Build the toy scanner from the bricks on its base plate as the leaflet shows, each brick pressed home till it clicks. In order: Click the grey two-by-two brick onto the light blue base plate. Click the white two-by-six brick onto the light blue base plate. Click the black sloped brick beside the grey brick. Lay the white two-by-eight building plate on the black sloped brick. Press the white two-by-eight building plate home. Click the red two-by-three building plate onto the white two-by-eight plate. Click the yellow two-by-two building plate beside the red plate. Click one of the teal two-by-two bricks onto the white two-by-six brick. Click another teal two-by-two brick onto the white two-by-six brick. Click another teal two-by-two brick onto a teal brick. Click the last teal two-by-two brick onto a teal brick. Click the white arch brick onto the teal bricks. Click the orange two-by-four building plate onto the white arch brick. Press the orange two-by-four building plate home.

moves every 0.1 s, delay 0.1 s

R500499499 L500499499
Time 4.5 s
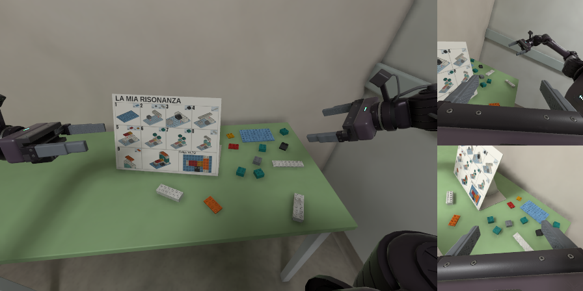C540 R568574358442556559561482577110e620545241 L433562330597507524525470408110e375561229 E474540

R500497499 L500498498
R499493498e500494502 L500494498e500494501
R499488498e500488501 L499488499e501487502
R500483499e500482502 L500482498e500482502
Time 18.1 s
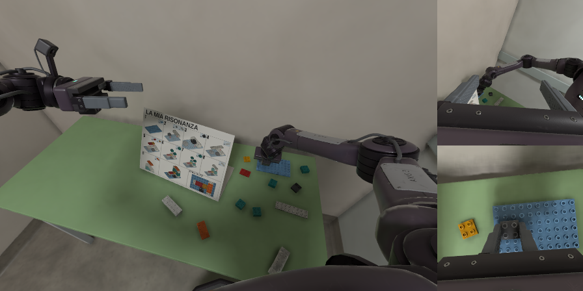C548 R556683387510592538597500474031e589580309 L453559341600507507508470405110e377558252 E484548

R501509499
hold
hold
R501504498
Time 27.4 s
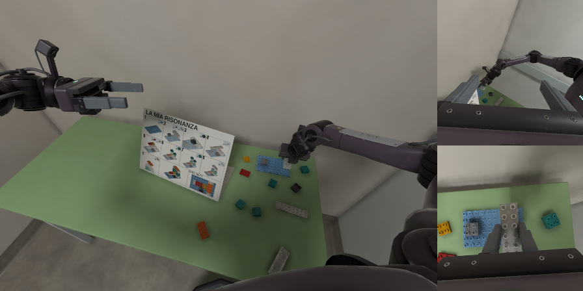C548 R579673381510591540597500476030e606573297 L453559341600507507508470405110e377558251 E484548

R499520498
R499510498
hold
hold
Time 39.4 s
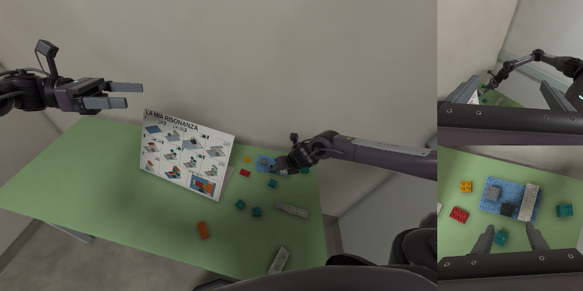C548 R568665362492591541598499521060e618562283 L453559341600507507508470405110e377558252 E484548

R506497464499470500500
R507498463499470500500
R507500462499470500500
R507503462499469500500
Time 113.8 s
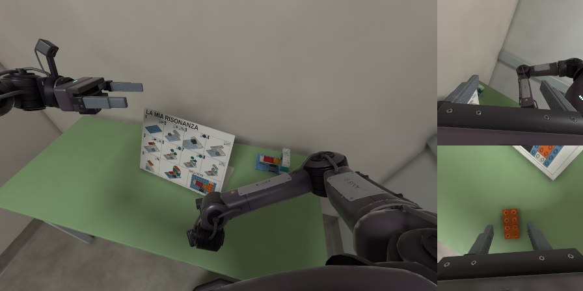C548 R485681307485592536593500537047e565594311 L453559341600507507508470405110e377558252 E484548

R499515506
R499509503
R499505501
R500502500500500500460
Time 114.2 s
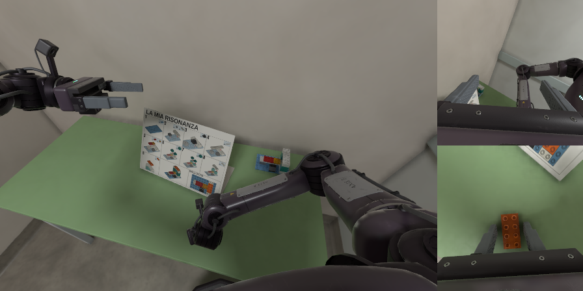C548 R484687309485592536593500537046e563594311 L453559341600507507508470405110e377558252 E484548

R501500499500499500460
R501500499500500500460
R501499500500500500500
hold
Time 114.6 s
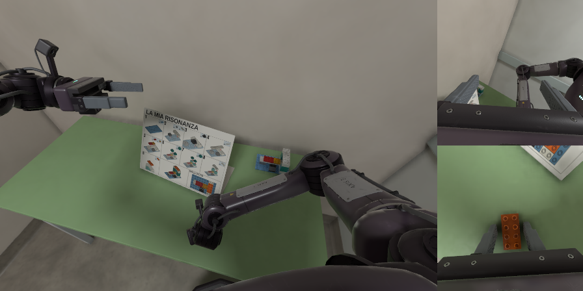C548 R484687309485592536593500538037e563594311 L453559341600507507508470405110e377558252 E484548

R501499499500500500463
hold
hold
R501498500
R501491500
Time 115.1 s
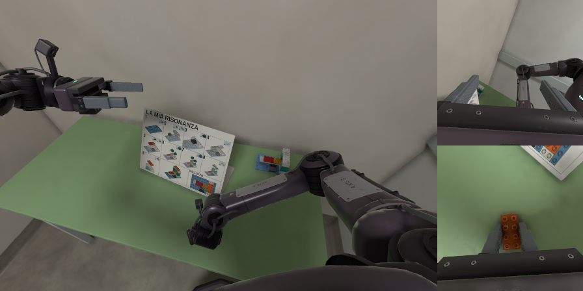C548 R484687309485592536593500538031e563594311 L453559341600507507508470405110e377558252 E484548

R504482502
R516476511500503500500
R530474522500506500500
R541479532500508500500
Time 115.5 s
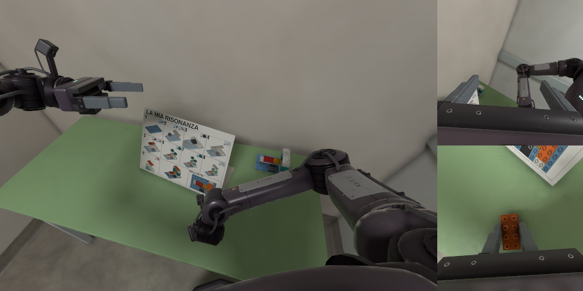C548 R489679313486592536594500535031e572590312 L453559341600507507508470405110e377558252 E484548

R548486537500509500500e540474499
R550489538500510500500
R549490538500509500500
R549489538500509500500
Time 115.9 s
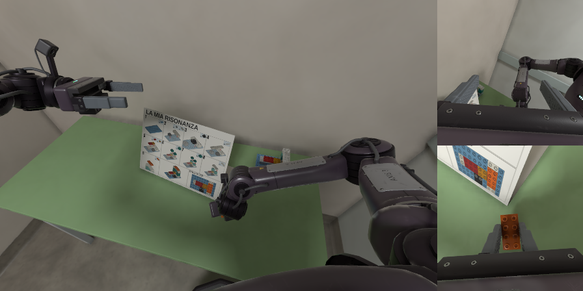C548 R509672329492592538598500521031e589580309 L453559341600507507508470405110e377558252 E484548

R549489538500510500500
R549489538500510500500
R549489538501509500500
R549489538501509500500
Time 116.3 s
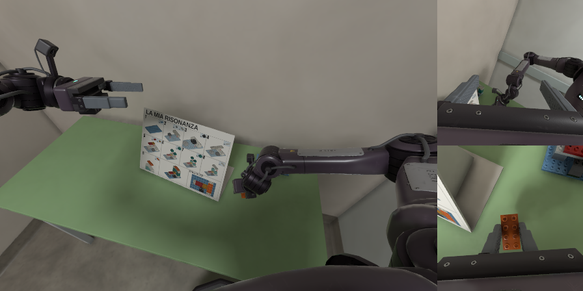C548 R530667346497592539600500507031e602571302 L453559341600507507508470405110e377558252 E484548

R549489538500510500500
R549489537500510500500e509487494
R549489537500510499500
R549488538500509499500
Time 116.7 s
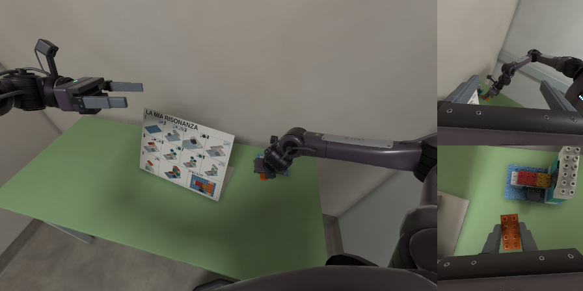C548 R552663363503592539600500492031e608566298 L453559341600507507508470405110e377558252 E484548

R548489537501509500500
R546491535501509500500
R542495531500508500500
R526504520500506500500
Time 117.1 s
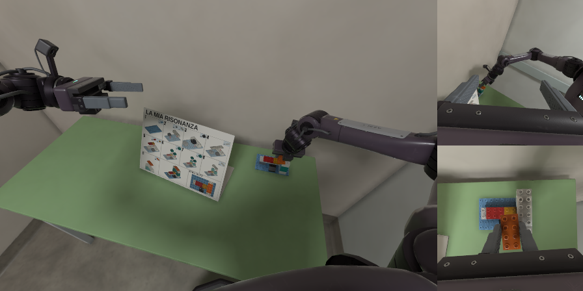C548 R573659380508592538598500479031e608565298 L453559341600507507508470405110e377558252 E484548

R511512508
R502510500
hold
hold
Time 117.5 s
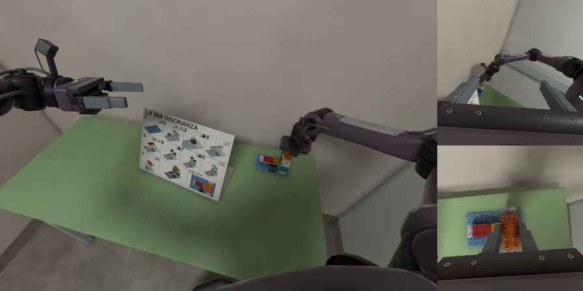C548 R578663384509592537597500475031e607566299 L453559341600507507508470405110e377558251 E484548

hold
hold
hold
R499499499
R498499499
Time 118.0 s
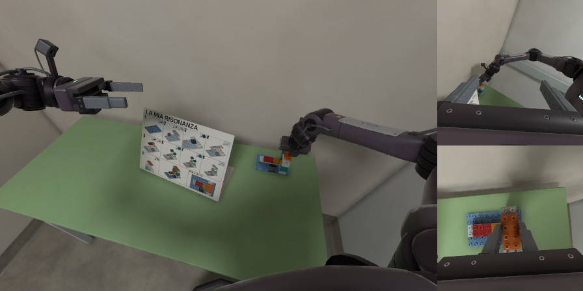C548 R578663384509592538597500475031e607566299 L453559341600507507508470405110e377558251 E484548

hold
hold
hold
R500501499
R500504500
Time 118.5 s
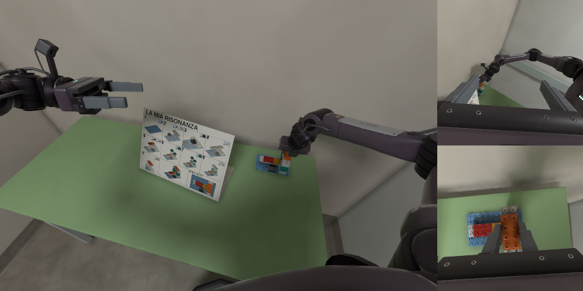C548 R578663384509592538597500475031e607566299 L453559341600507507508470405110e377558251 E484548

R500504499
R500502499
R500501499
R499502499
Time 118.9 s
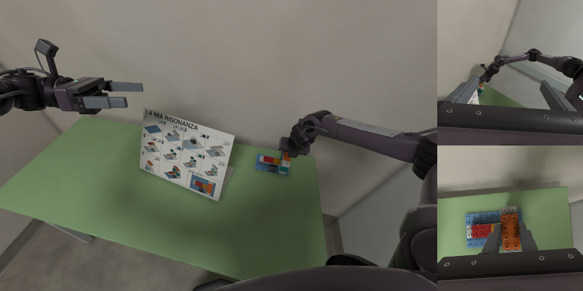C548 R578665384510592538597500475031e606567299 L453559341600507507508470405110e377558251 E484548

R499505499
R500509500
R500513500499500500500
R500516501
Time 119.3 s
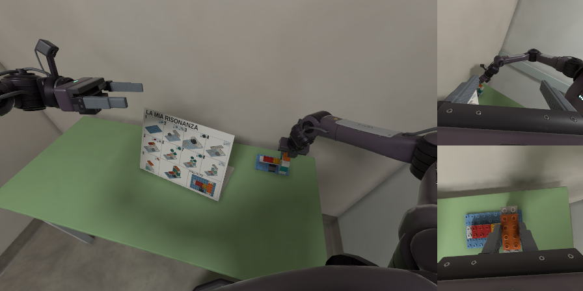C548 R578666386510592538597500475031e605568302 L453559342600507507508471405110e377559253 E484548

R500516501
R500513500
R500507498
R500502497
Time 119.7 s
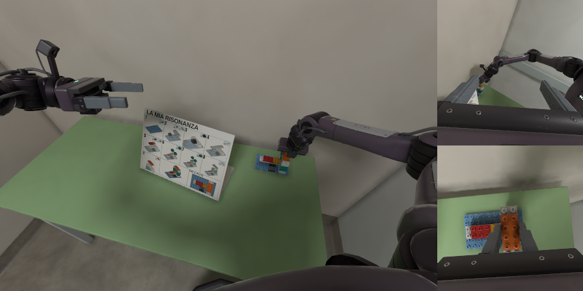C548 R578666386510592538597500475031e605568302 L452559342600507507508470405110e377558253 E484548

R500501497
hold
R500500497500500500500
hold
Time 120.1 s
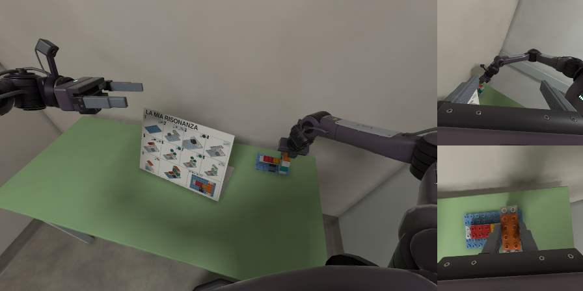C548 R578666384510592538597500475031e606568300 L453559341600507507508470405110e377558252 E484548

hold
R500500499500500500510
R500500498500500500509
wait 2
R500500499
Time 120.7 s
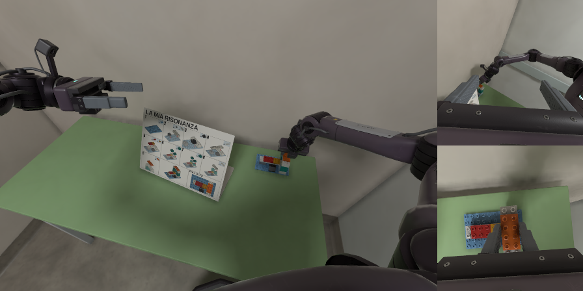C548 R578666384510592537597500475040e606568300 L453559341600507507508470405110e377558251 E484548

hold
R499498499
R499494499
R500490499
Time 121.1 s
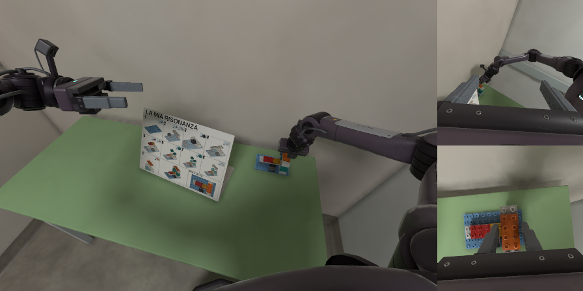C548 R578666384510592538597500475040e606567299 L453559341600507507508470405110e377558251 E484548

R500489499
R500490499500500500473
R500494498
R499498498
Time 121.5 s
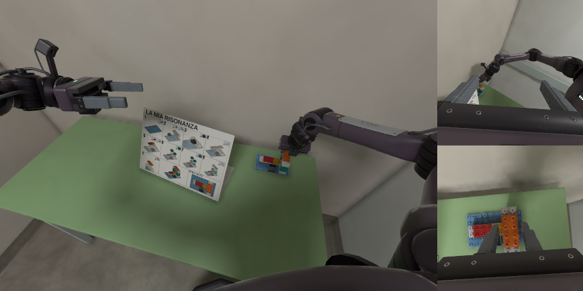C548 R578662384510592538597500475040e607566299 L453559341600507507508470405110e377558251 E484548

R499500497
R498501496
hold
R499500497
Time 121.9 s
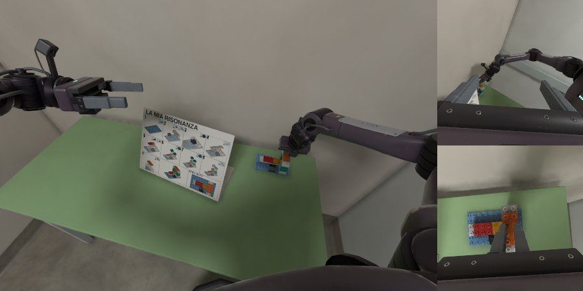C548 R577663383510592538597500475013e607566299 L453559341600507507508470405110e377558251 E484548

R500501498
R500503499500499500500
R500505499
R500507500
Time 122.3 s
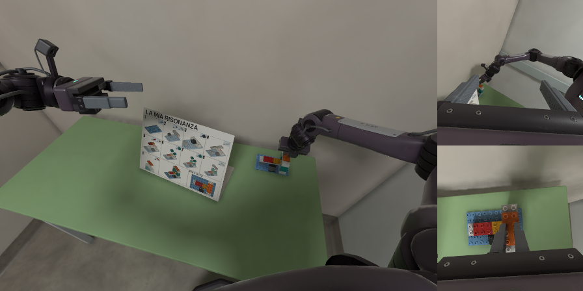C548 R577664383509592538597500476013e607567299 L453559341600507507508470405110e377558252 E484548

R501511500
R501515501e492504507
R501516501
R501515501
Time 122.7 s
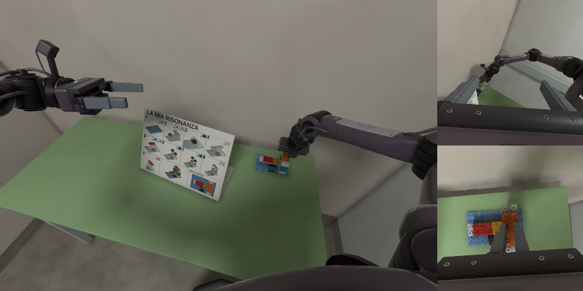C548 R578664385510592539597500475013e606567302 L453559342600507507508471405110e378559254 E484548

R501509499
R501503498
R500501498
hold
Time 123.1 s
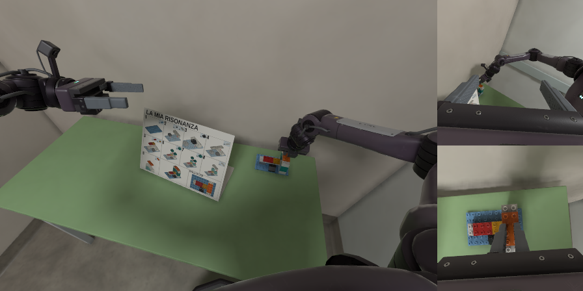C548 R577664383510592537597500475013e606566299 L452559342600507507508470405110e377558252 E484548

hold
hold
R499492497
R496483494500500500524
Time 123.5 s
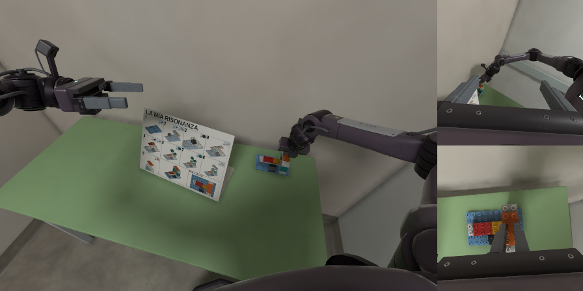C548 R577663383510592537597500476013e607566299 L453559341600507507508470405110e377558252 E484548

R485479481
R471481464500500500540
R465484457500500500540
R464488457500500500540
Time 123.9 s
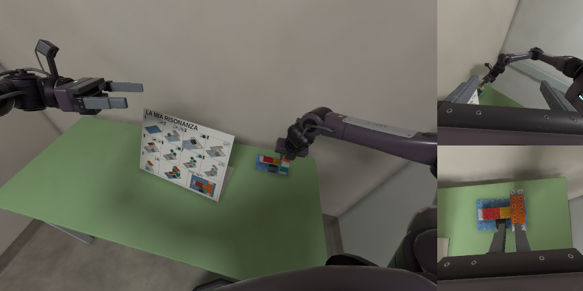C548 R567655370509592538597500476030e611563295 L453559341600507507508470405110e377558252 E484548

R472493466500500500540
R483497479
R492499490
hold
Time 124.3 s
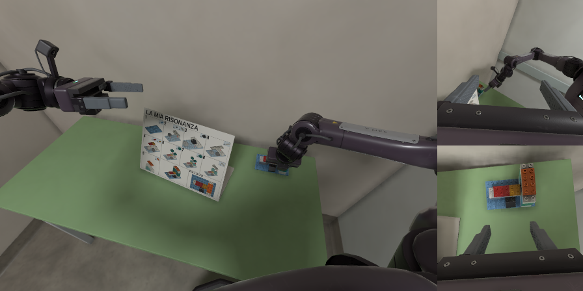C548 R558653360510592538597500475070e611563295 L453559341600507507508470405110e377558252 E484548

hold
hold
R500499498
hold
hold
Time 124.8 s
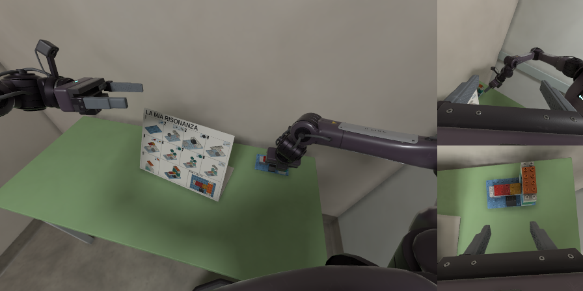C548 R558653360509592538597500476070e611563295 L453559341600507507508470405110e377558252 E484548

hold
hold
hold
hold
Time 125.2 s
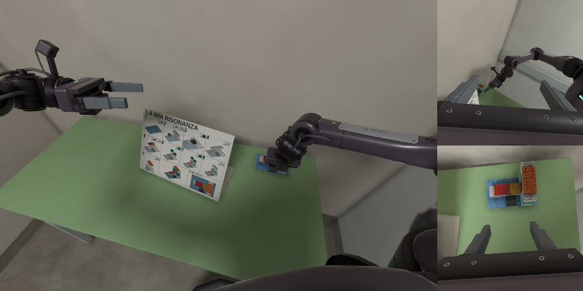C548 R558653360509592538597500476070e611563295 L453559341600507507508470405110e377558252 E484548

hold
hold
hold
hold
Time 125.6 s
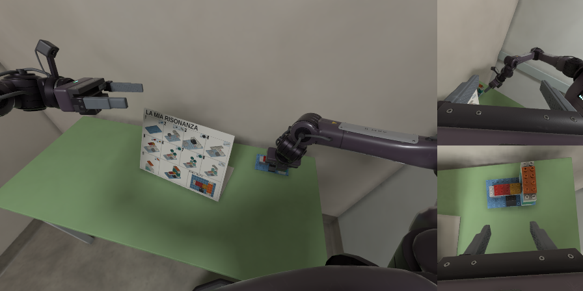C548 R558653360509592538597500476070e611563295 L453559341600507507508470405110e377558252 E484548

done
